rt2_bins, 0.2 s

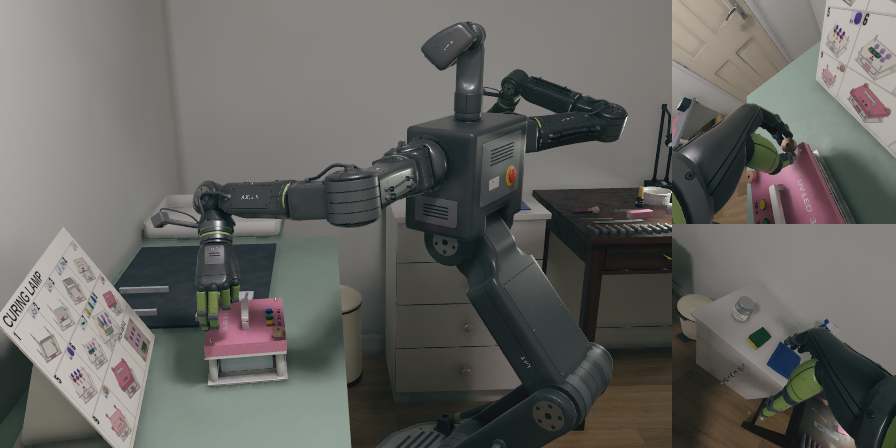R 219 -565 259, 2 -1 -100, 74 -67 2, 96, tips 15 -12 123, 21 106 124, 4 106 125, -13 107 122, -28 104 102. L 175 658 134, 1 1 -100, 72 -69 0, 15, tips 15 -31 125, 24 -62 125, 7 -59 125, -10 -42 56, -22 -42 51. Base. Camera -670 1340 661, 60 -74 -31, -78 -62 -2

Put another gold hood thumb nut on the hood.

0 128 128 128 128 128 128 0 128 128 128 128 128 128 128 128 128 128 128 128 128 128 128 128 128 128 128 128 128 253 128 128 128 128 128 128 128 128 128 128 128 128 128 128 128 128 128 128
